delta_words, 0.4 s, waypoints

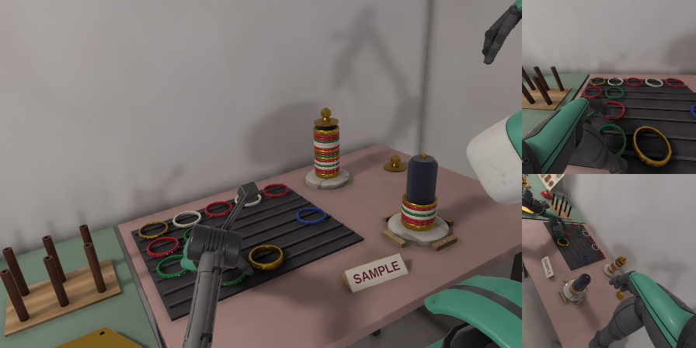R 446 142 713, 1 100 0, -81 1 58, 96, tips 15 -12 123, 21 106 124, 4 106 125, -13 107 122, -28 104 102. L -106 457 637, 31 82 48, 78 7 -62, 86, tips 15 4 124, 24 -97 126, 6 -97 126, -10 -40 66, -21 -39 59. Base. Camera 507, -4 41 91, 100 9 0

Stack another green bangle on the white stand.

R right 0 L down 21 near 1 tipaway 0 close 1t500499500i500500500m500500500r500499500l500500500
